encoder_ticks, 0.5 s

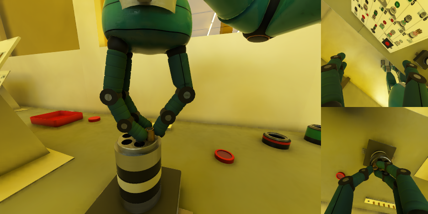R joints 101 52 -61 132 101 -96 33, 314 -79 138, 0 0 -100, 35 94 0, 3, tips 0 -10 146, 12 12 147, -12 6 146. L joints 115 105 -59 124 -65 100 -41, 361 329 308, 24 0 -97, 0 -100 0, 126, tips 0 75 145, 12 -74 147, -12 -74 147. Torso joints 447. Base. Camera 190 -38 190, 89 -39 -22, -40 -91 0
3193,2640,1358,3551,3195,951,2426,3,0,-10,146,12,12,147,-12,6,146,3356,3246,1372,3453,1312,3191,1587,126,0,75,145,12,-74,147,-12,-74,147,447,0,0,2048

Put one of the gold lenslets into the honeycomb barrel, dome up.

3193,2640,1358,3551,3196,951,2426,10,0,-15,146,12,16,147,-12,11,146,3356,3246,1372,3453,1312,3191,1587,126,0,75,145,12,-74,147,-12,-74,147,447,0,0,2048
